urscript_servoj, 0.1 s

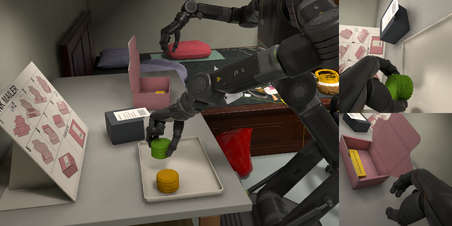R joints 1 67 6 105 93 -60 -33, 424 -383 973, 14 11 -98, 75 64 18, 29, tips 15 25 124, 24 69 125, 7 68 125, -10 40 66, -21 39 59. L joints 70 84 -101 112 45 -21 3, 423 388 874, 31 27 -91, -70 71 -3, 49, tips 15 -14 125, 24 -79 126, 7 -78 125, -10 -42 59, -22 -41 54. Torso joints 341. Base. Camera 354 1215 1333, 5 -92 -40, -100 -4 -3
servoj([0.0122, 1.1655, 0.1062, 1.8294, 1.6206, -1.0497, -0.5786]) # right
rq_move(179) # right
set_thumb([0.015, 0.025, 0.124]) # right
set_index([0.024, 0.069, 0.125]) # right
set_middle([0.007, 0.068, 0.125]) # right
set_ring([-0.010, 0.040, 0.066]) # right
set_little([-0.021, 0.039, 0.059]) # right
servoj([1.2292, 1.4611, -1.7591, 1.9612, 0.7876, -0.3717, 0.0596]) # left
rq_move(125) # left
set_thumb([0.015, -0.014, 0.125]) # left
set_index([0.024, -0.079, 0.126]) # left
set_middle([0.007, -0.078, 0.125]) # left
set_ring([-0.010, -0.042, 0.059]) # left
set_little([-0.022, -0.041, 0.054]) # left
set_torso([0.341])
set_base([0.000, 0.000, 0.0000])

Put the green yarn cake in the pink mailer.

servoj([0.0143, 1.1653, 0.1043, 1.8285, 1.6202, -1.0498, -0.5786]) # right
rq_move(180) # right
set_index([0.024, 0.069, 0.126]) # right
set_middle([0.007, 0.068, 0.126]) # right
servoj([1.2889, 1.4397, -1.7000, 2.0642, 0.8421, -0.5190, 0.0547]) # left
rq_move(165) # left
set_thumb([0.016, -0.020, 0.125]) # left
set_index([0.024, -0.076, 0.125]) # left
set_middle([0.007, -0.076, 0.125]) # left
set_little([-0.021, -0.041, 0.054]) # left
